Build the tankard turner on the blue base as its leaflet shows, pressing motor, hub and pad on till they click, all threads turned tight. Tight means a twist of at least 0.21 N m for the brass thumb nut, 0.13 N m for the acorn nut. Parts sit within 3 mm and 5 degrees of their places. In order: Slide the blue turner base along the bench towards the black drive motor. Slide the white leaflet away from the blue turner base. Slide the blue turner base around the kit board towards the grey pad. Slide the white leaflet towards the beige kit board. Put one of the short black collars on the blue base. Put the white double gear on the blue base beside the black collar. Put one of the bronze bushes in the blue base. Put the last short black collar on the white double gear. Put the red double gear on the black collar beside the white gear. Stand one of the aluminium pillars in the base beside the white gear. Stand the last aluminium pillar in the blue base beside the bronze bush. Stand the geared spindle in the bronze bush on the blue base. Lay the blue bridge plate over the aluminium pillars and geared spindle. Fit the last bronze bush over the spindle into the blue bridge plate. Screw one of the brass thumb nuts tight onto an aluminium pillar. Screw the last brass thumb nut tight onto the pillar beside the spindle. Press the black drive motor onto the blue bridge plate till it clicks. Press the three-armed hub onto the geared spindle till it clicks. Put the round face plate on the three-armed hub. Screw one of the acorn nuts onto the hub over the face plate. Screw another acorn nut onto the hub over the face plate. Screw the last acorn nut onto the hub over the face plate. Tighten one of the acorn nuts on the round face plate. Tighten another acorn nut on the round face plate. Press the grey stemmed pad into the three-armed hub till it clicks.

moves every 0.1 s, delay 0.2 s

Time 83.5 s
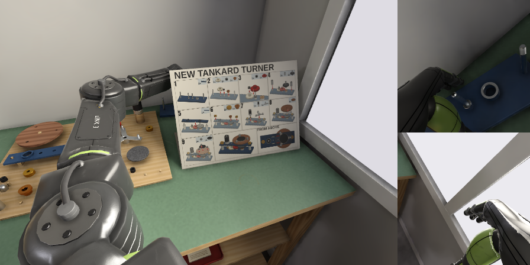C539 R608554247500600500566500575096t515488623i521606624m504606625r487607622l472604602e614546166 L489614441514599504509503400096t515512623i520398625m504394625r488393621l472396603e445557349 E552538

hold
hold
L500498499
hold
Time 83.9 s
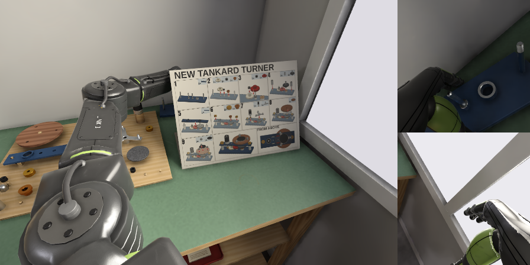C539 R608554247500600500566500575096t515488623i521606624m504606625r487607622l472604602e614546167 L489616441514599504509503400096t515512623i520398625m504394625r488393621l472396603e445558349 E552538

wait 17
Lt500486501i501507500m500510500r500511500l500507504
Lt500485501i501510500m500512500r500513500l500509505
Lt500492501m500512500r500513500l500510505
Lt500493502i500499501m500499501r500502500l500502501
